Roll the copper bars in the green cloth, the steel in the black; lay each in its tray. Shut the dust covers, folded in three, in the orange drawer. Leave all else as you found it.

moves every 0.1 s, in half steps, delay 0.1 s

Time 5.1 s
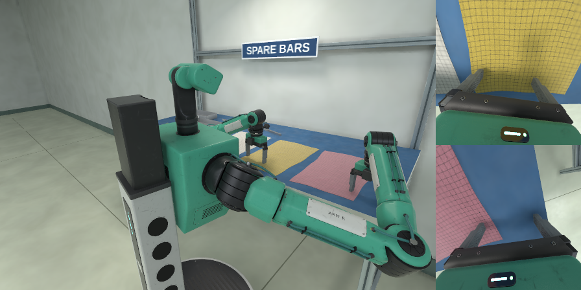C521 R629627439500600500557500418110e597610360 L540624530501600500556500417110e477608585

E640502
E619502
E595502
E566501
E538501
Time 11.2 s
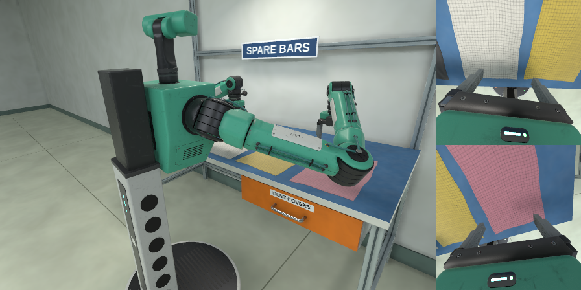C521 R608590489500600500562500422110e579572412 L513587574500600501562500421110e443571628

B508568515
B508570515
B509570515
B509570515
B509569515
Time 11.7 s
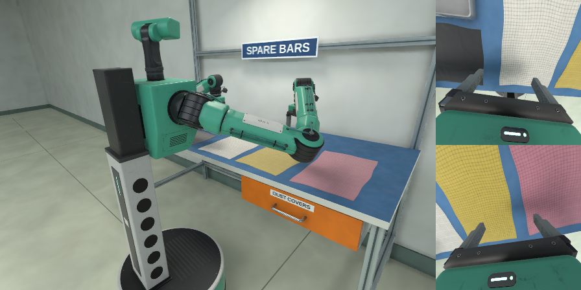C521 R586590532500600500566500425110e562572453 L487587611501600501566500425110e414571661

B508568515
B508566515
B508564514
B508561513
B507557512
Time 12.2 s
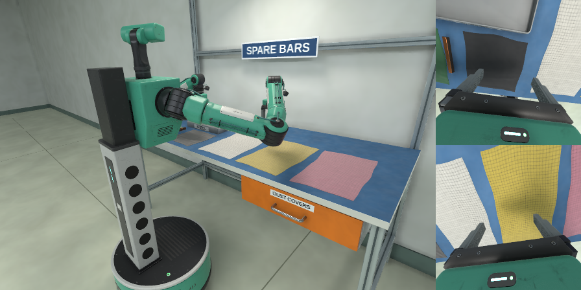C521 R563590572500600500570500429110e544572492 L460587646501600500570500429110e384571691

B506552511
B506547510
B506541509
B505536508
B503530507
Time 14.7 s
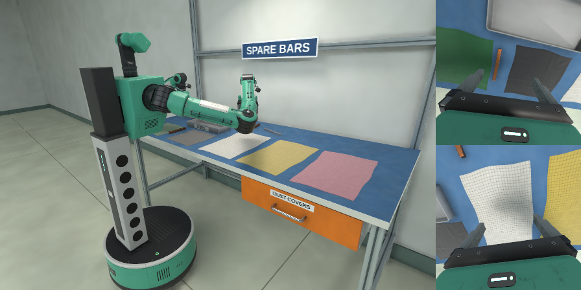C521 R539590610500600500574500433110e526572525 L431587678500600501574500433110e357571716

hold
hold
R504502518500500500496e505490517
R510506540500498500488e509482533
R515510560e511474550
R518514574500498500491e511470558
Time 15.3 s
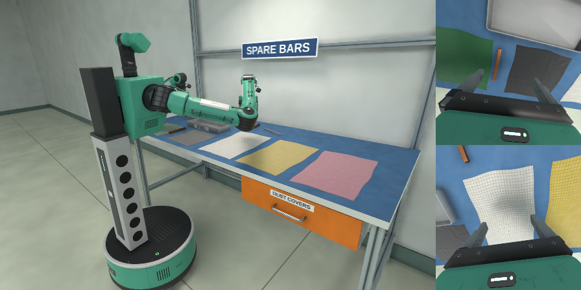C521 R541592618500600499575500434098e528569531 L431587678500600501574500433110e357571716

R523516583501498499500e511460567
R524516587501496499492e508458572
R526514586e502468581
R524514584501498499491
R524516587501498499500
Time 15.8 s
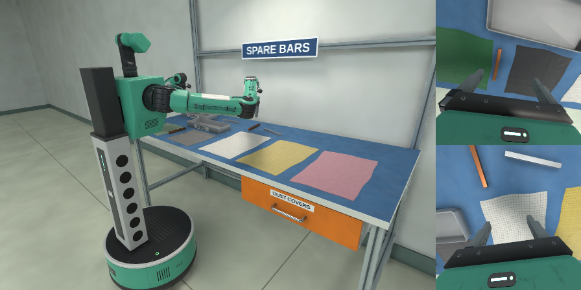C521 R548597641500600499576500436072e528560552 L431587678500600501574500433110e357571716

R524518590501496499491
R524518590
R524520587501498499489
R524526584501496499500
R522534576503496497493
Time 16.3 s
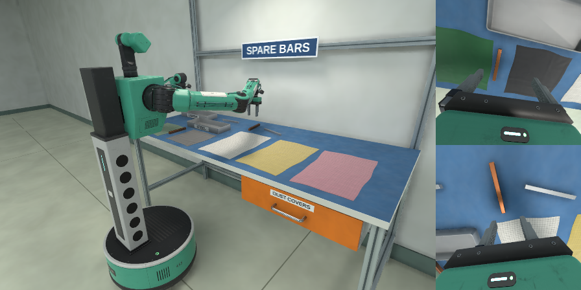C521 R556603666499600499578500438052e520558580 L431587678500600501574500433110e357571716

R518548560
R516558543501500499495
R509556527
R504544516
R501524504
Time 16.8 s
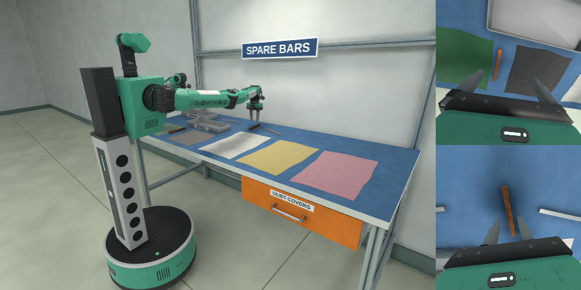C521 R559617677499600500579501438040e508558599 L431587678500600501574500433110e357571716

R499506499
hold
hold
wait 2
R495506494
R495512491
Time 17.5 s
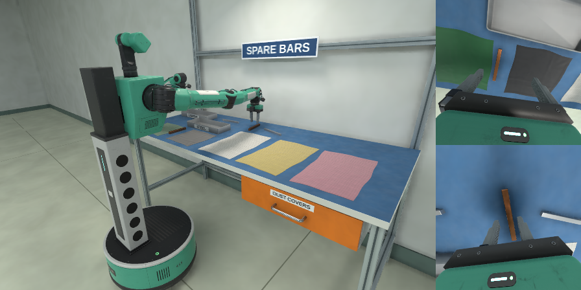C521 R560618678500600500579500438040e507559600 L431587678501600501574500433110e357571716

R496518490499500499500
R496524490499500499503
R495528491
R496524493500500500493
R497520494
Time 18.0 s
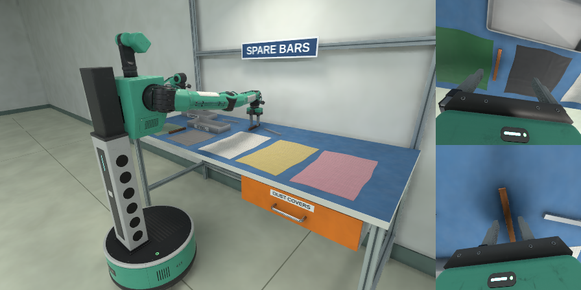C521 R560625676500600499579499438043e507562599 L431587678500600501574500433110e357571716

R496514496
R495506494
R495500494
hold
hold
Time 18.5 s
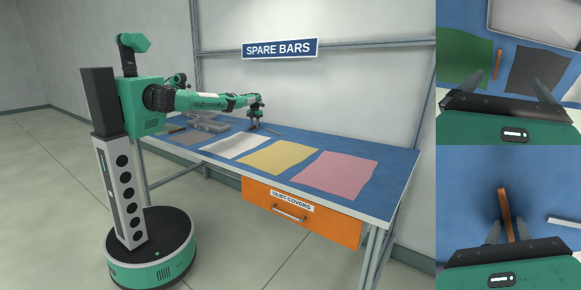C521 R559628676500600499579499438036e507564599 L431587678500600501574500433110e357571716

hold
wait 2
R497498497501500499464
hold
R497498494500500500500
R496496496
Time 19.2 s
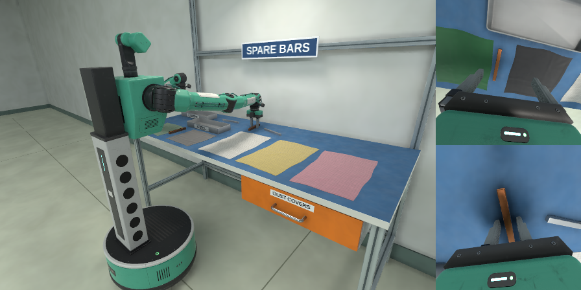C521 R560628676501600500579499438036e507564599 L431587678500600501574500433110e357571716

hold
hold
hold
hold
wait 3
R495478494
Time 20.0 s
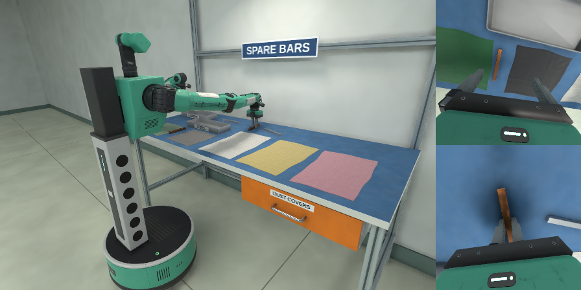C521 R560628676501600500579499438015e507564599 L431587678501600501574500433110e357571716

R493456493
R490434490e522476479
R482424484e528476468
R465430472501500501500e537492449
R449444460e540504429
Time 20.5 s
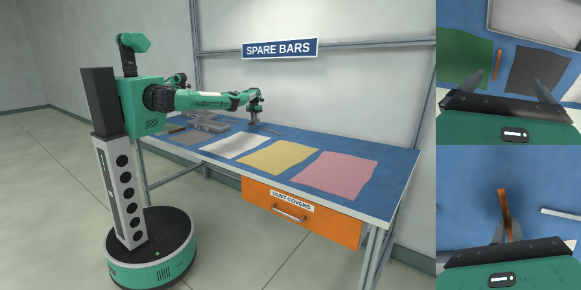C521 R557615674501600500579499438015e516561587 L431587678501600500574500433110e357571716

R435466449499502501500e535516426
R427480446499504501500e527520430
R425488447500504503500e520522434
R425488447500504503500e516520441
R422490447499504501500e511518445
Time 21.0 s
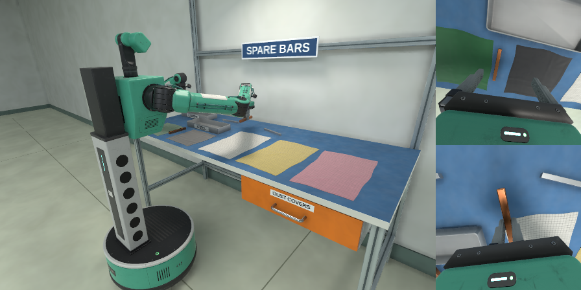C521 R539608660500600500577500436015e524566566 L431587678500600500574500433110e356571716

R422490447500504500500e510514449
R425490447500504500500e508510454
R425490447499504501500
R425490447
R425490447500504503500
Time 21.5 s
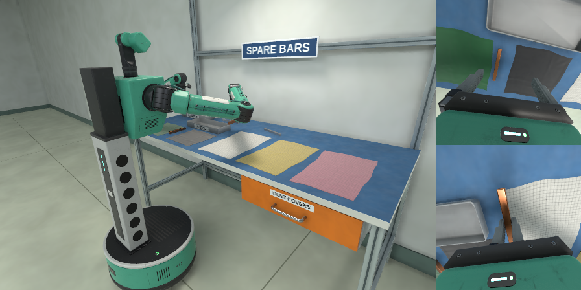C521 R518606645501600500575500433015e526569552 L431587678500600500574500433110e357571716

R428492450e504502466
R435492454500502500500e508482471
R447492465500502500500e506482480
R463492475499502501500e503492489
R481494488
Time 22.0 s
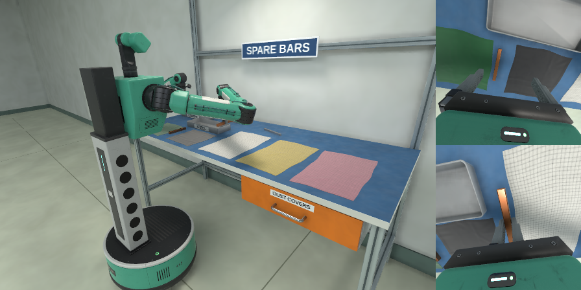C521 R502605633500600500573500431015e528567544 L431587678500600501574500433110e357571716

R493496496
hold
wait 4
R496494498
hold
hold
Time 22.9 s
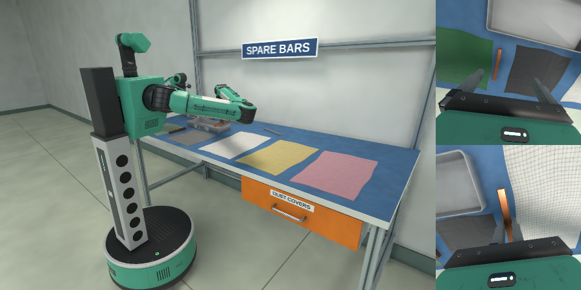C521 R500605632500600500573500431015e528567544 L431587678500600501574500433110e357571716

hold
B499502500
B497509500
B495520500
B492530499
B489539499
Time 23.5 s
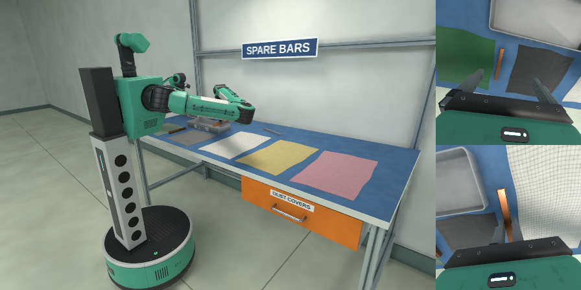C521 R495605634499600500573500431015e520567548 L427587680500600501574500433110e349571720

B486546499
B485552499
B484558498
B483562498
B482563499
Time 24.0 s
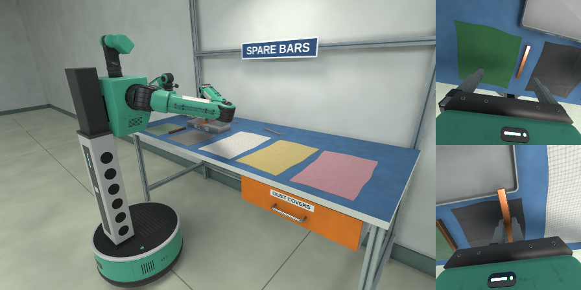C521 R469605647500600500572500431015e493567561 L400587693500600501573500432110e322571734

B482563499
B482562498
B483558499
B485553499
B487547499
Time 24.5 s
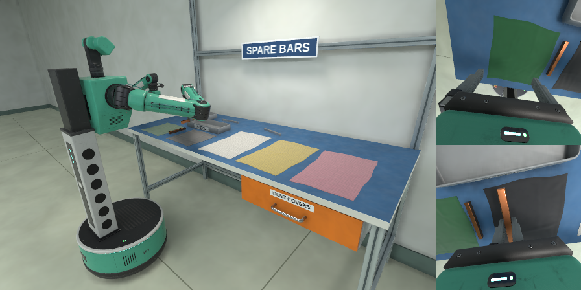C521 R438605662500600500572500431015e462567576 L369587709501600500573500432110e293571750

B489539499
B491530499
B494521500
B497510500
hold
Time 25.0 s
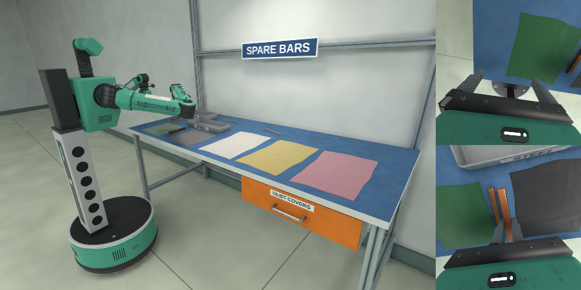C521 R422605671500600500572500430015e448567583 L353587717501600500573500432110e280571757

hold
hold
hold
hold
hold
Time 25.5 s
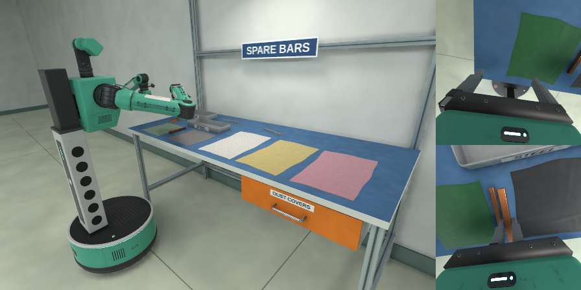C521 R422605670500600500572500430015e448567582 L354587717500600501573500432110e280571757

hold
R497508500
R496522501
R494534503500502500500
R494540503
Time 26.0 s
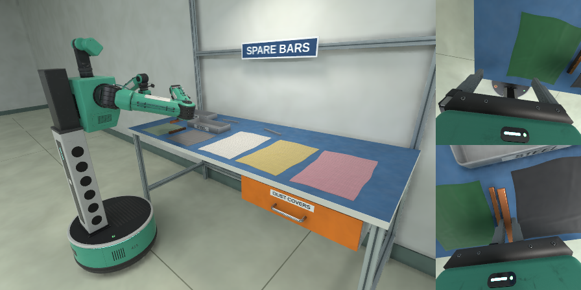C521 R422609671500600500572500430015e448569582 L354587717500600501573500432110e280571757

R494548503501502499500
R493550504501502499500
R494548503500502500500
R494542503500502500500
R496534501
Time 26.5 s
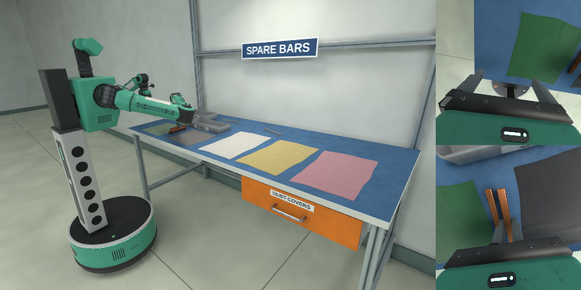C521 R421623672500600500570500429015e446576582 L354587717500600501573500432110e280571757

R497524500
R499512499
hold
hold
R499496499500500500514
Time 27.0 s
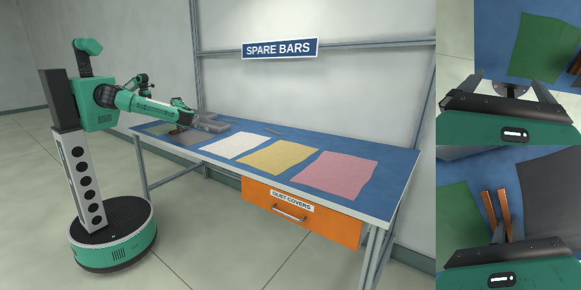C521 R421628672500600500570500428015e445578582 L354587717500600501573500432110e280571757

R499496499500500500504
hold
hold
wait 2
R496488499
R496478499500500500513
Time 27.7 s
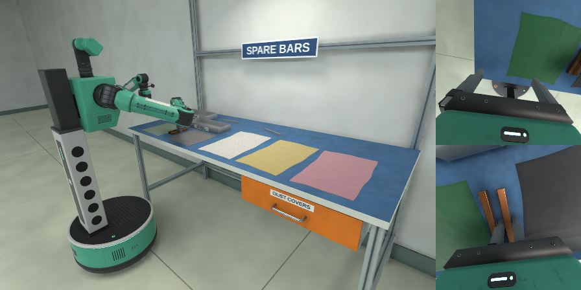C521 R420628672500600500570500428019e445577582 L354587717500600501573500432110e280571757

R494476503
R490482507500500500527
R487488513
R486494514
hold
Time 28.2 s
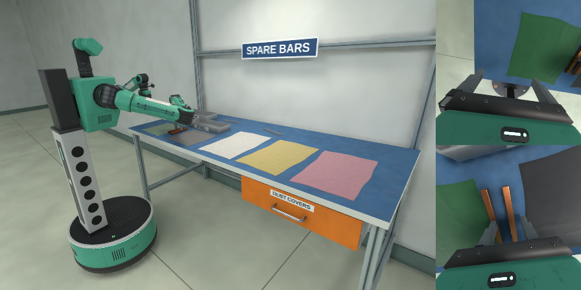C521 R418623674500600500570500428054e445577585 L354587717500600501573500432110e280571757

R496498501
hold
hold
R496502504500500500515
R493506507501498499500
R493510504
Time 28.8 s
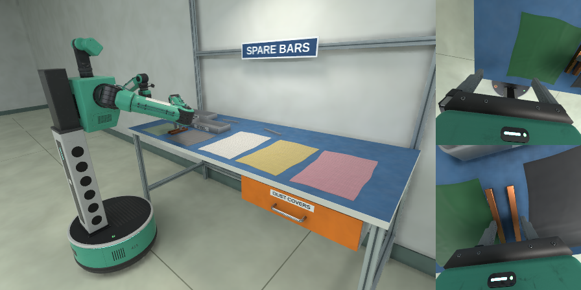C521 R417624675500600500570500429067e445577587 L354587717500600501573500432110e280571757

R496512501e500498506
R499514499e500500503
R499512499500500500500
R499508499
hold
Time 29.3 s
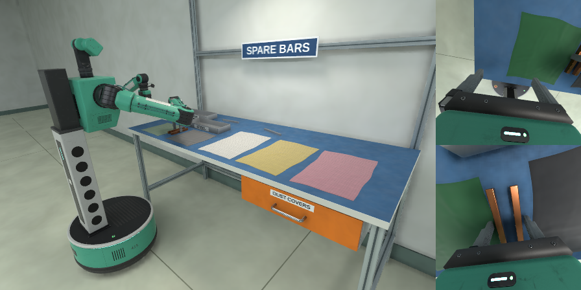C521 R417627676500600500570500429069e445578587 L354587717500600501573500432110e280571757

hold
hold
R499498499500500500490
hold
hold
hold
